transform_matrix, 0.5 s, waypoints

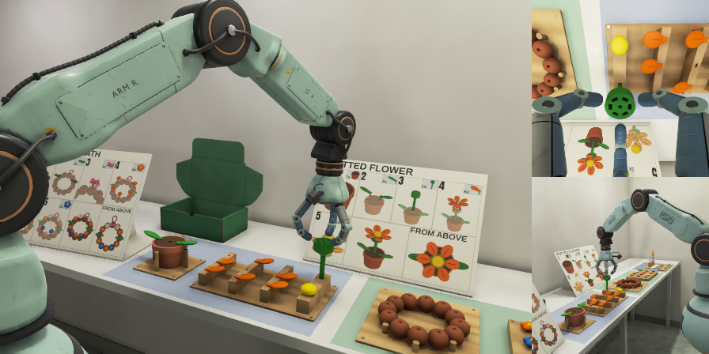R 561 -233 125, -2 1 -100, 51 86 0, 54, tips 0 -35 136, 30 18 136, -30 18 136. Base. Camera -310 -501 457, 88 42 -21, 44 -90 3
matrix: -0.862 0.507 -0.015 0.561 0.507 0.862 0.009 -0.233 0.018 0.000 -1.000 0.125; gripper: 0.054; thumb: 0.000 -0.035 0.136; index: 0.030 0.018 0.136; middle: -0.030 0.018 0.136
base: 0.000 0.000 0.000

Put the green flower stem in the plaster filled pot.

matrix: -0.856 0.516 -0.005 0.561 0.516 0.856 0.004 -0.233 0.006 0.001 -1.000 0.104; gripper: 0.046; thumb: 0.000 -0.030 0.134; index: 0.026 0.015 0.133; middle: -0.026 0.015 0.133
